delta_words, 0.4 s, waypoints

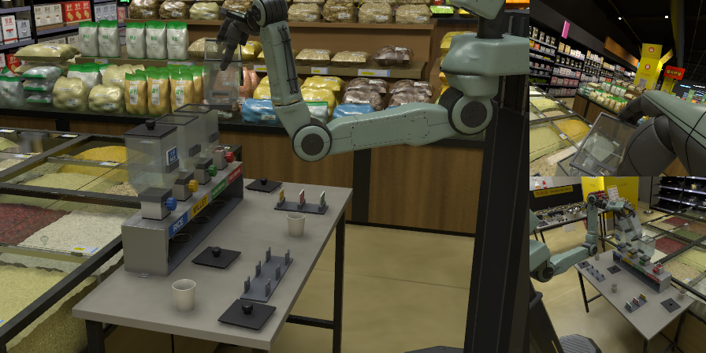R -115 240 1803, -44 82 38, -7 -45 89, 95, tips 19 -2 149, 31 112 150, 8 112 150, -13 51 68. Base. Camera 1512, 0 32 95, 100 1 0

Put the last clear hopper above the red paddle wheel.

R left 9 up 20 away 96 tipnear 4 cw 7 tipleft 1 close 15t501521501i499488501m500491500r500500500 B500500500
